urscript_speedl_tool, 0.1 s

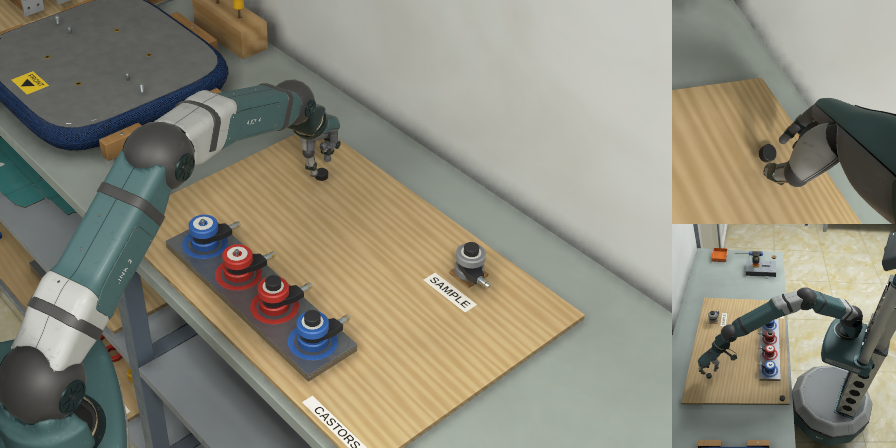R -30 1213 1557, 0 100 -1, 51 1 86, 21, tips 15 21 124, 15 72 126, 6 43 74. Base. Camera 1264, 0 66 75, 100 0 0

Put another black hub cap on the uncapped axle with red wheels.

speedl(in_tool([0.004, 0.007, 0.005, 0.00, 0.00, 0.00]), a=5)
rq_move(199)
set_thumb([0.000, 0.000, 0.000])
set_index([0.000, 0.000, 0.000])
set_middle([0.000, 0.000, 0.000])
set_base([0.000, 0.000, 0.00])
